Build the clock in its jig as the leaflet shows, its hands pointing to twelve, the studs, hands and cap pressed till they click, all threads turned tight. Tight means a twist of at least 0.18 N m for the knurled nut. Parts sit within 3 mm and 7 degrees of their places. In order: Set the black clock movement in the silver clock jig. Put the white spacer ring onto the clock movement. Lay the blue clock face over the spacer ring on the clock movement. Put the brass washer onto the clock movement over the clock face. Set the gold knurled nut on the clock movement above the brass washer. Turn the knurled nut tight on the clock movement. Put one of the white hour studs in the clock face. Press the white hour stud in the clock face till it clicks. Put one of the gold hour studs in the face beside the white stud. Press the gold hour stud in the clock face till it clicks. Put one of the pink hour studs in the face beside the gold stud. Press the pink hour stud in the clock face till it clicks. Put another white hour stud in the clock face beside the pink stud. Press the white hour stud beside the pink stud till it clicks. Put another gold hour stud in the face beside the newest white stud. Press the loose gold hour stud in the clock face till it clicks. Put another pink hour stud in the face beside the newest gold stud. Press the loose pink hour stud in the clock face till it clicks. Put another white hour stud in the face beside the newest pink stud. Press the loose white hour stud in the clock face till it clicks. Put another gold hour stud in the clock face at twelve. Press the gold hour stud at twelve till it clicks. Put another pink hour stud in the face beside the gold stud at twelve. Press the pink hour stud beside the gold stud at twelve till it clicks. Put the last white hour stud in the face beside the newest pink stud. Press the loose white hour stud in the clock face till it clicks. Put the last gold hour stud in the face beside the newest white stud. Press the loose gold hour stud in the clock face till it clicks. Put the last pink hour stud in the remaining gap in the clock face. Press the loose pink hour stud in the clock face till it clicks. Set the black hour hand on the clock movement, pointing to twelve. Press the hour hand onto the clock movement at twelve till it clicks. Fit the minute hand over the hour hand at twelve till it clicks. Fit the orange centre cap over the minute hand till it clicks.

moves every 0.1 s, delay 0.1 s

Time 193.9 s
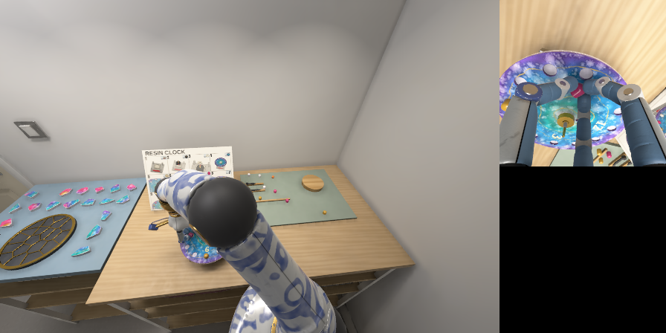C540 R439655337500600500504500600010t500485645i508504643m488509646e490551289

R503486501501501500500
R509473503502502500500
R523469508505507499500m503493497
R537472515509512498500
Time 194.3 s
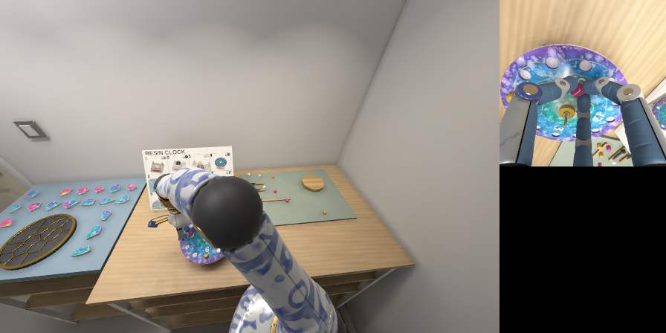C540 R441649338500600501505499600010t500484646i507504643m488509646e493549287

R546477518512514498500
R549481519513514498500
R550488520513514498500
R551494521513515499500
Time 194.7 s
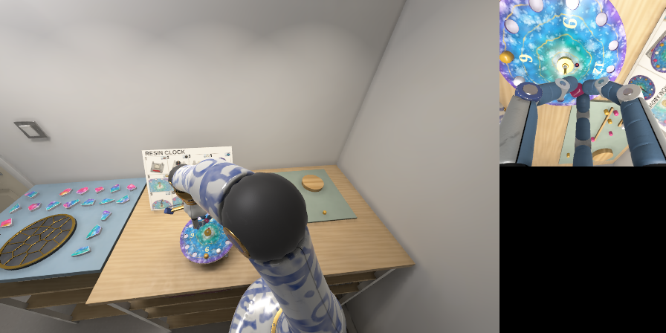C540 R459639345503599516523483596010t500484646i507504643m487508646e505542281

R551502520513515500500
R551508520513514500500
R551512520514513501500
R551513520514513501500
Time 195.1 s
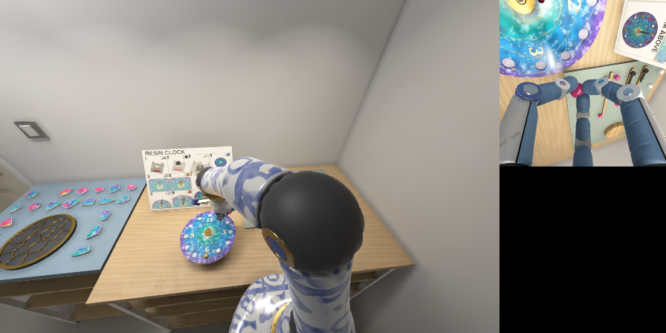C540 R480640354508594533543467584010t500484646i507504643m487508646e515538278

R551513520514513502500
R550513520514512503500
R550514520514512503500e490502501
R549515520513512504500e471507502
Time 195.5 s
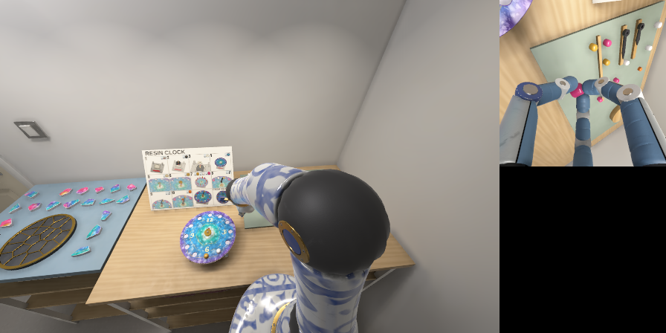C540 R502645364513586549559454566010t500484646i507504643m487508646e518537277

R544514518512510504500
R540512514511509504500
R540510514511509504500
R544510519514510505500
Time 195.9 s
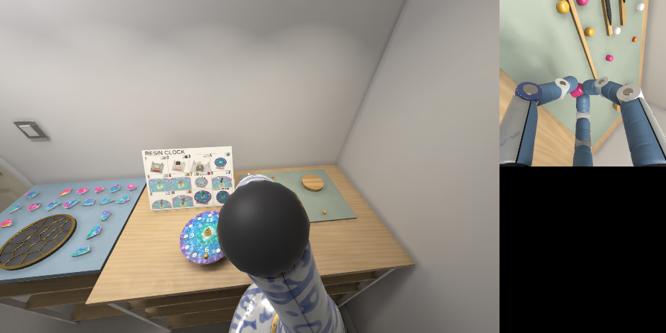C540 R521651371516578560571448548010t500484646i507504643m487508646e497544278

R549512521515510506500
R552513521515509506500e473557560
R552514520515509506500t500506498m503493497e492552565
R552515520515509507500e508547566
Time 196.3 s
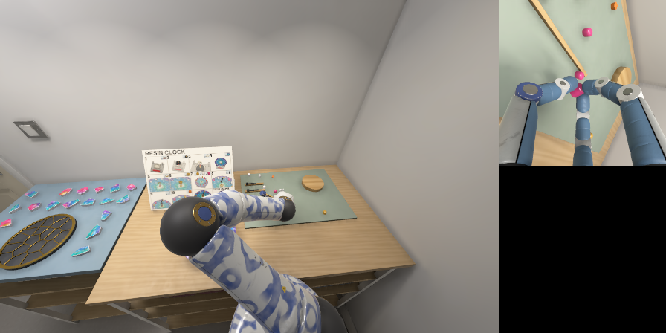C540 R541655380519566573581447526010t500484646i507504643m487508646e473569296

R552516520515508508500e522542565
R551516519515508508500e532537559
R542513516512506507500e532529546
R522507508507503504500
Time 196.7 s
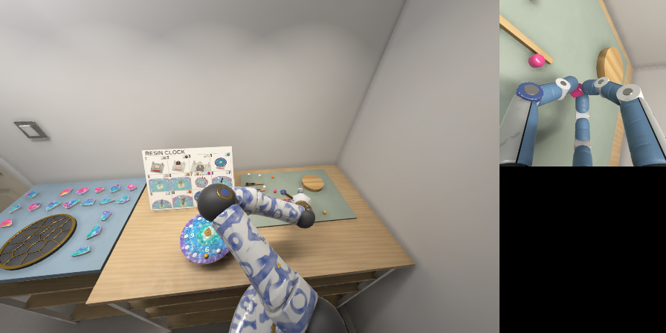C540 R563661389523551583588453505010t500485646i507504643m486507646e480587323

hold
hold
hold
R500503500
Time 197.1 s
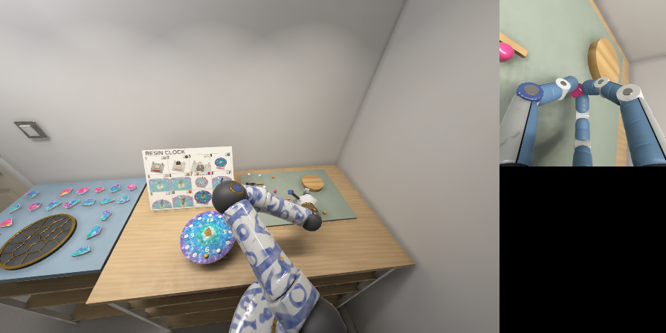C540 R568662391523547585590456500010t500485646i507504643m486507646e485591329

R500506500
R500507500
R500507500
R500507500
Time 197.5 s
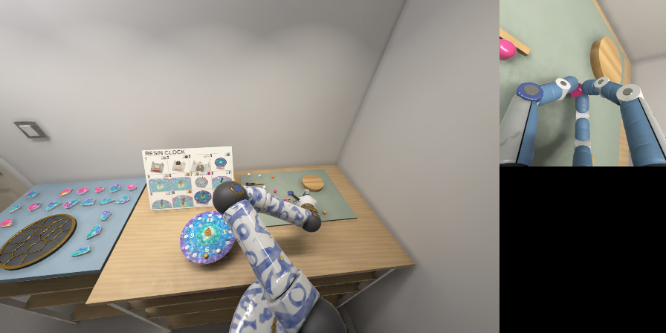C540 R568664391523547585590456500010t500485646i507504643m486507646e485593329

R500507500
R500505500
R500503500
Rt500505498m505494497
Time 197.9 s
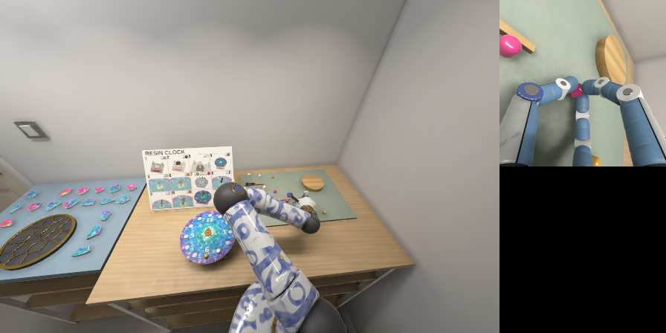C540 R568667391523547585590456500010t500485646i507504643m486507646e485595330

hold
hold
R500501500
hold
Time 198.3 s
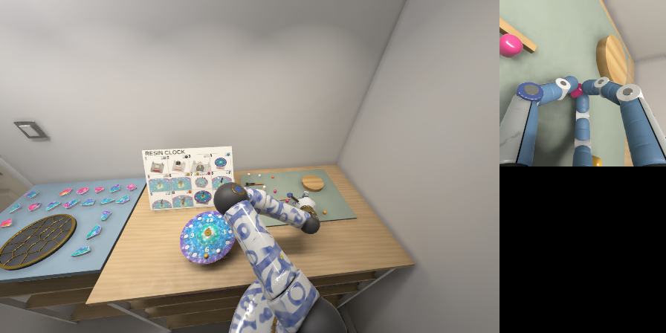C540 R568668391523547585590456500010t500485646i507504643m486507646e485595330

R500501500
hold
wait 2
R500501499e498503500
Re498504500
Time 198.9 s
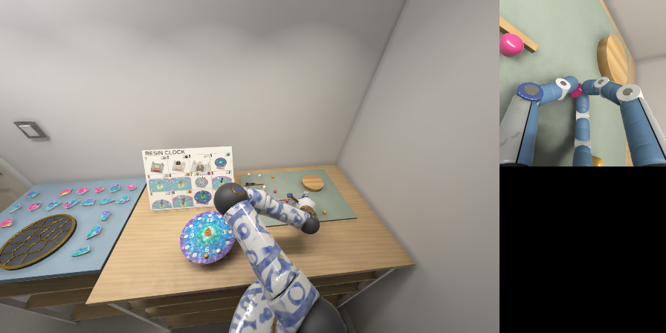C540 R568668391523547585590456500010t500485646i507504643m486507646e485595331

R500501500
hold
hold
R501501500
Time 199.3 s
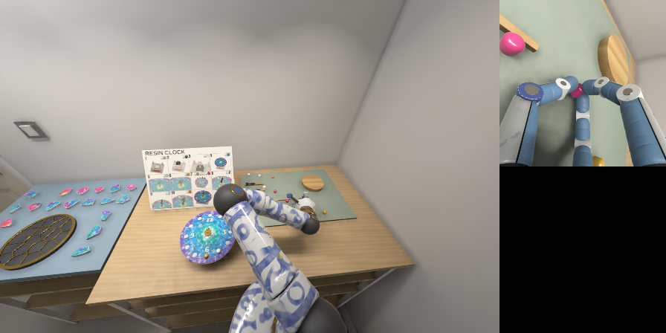C540 R568668391523547585590456500010t500485646i507504643m486508646e485597331

R501502500
hold
hold
Rt500503498m503495498
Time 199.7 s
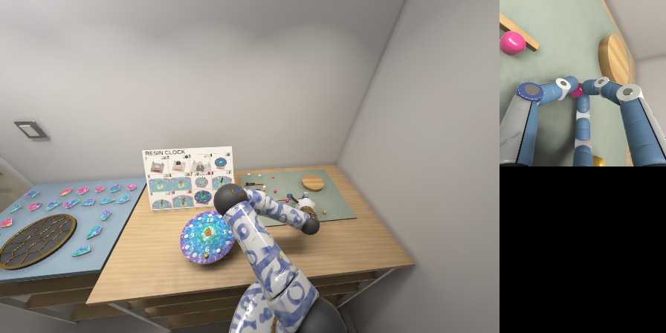C540 R568669391523547585590456500009t500485646i507504643m487508646e485597331

Rt500501499m501498499
Rt500499500i501500500m499500500
Rt500499500i501501500m499500500
Rt500498500i502501500m498501500
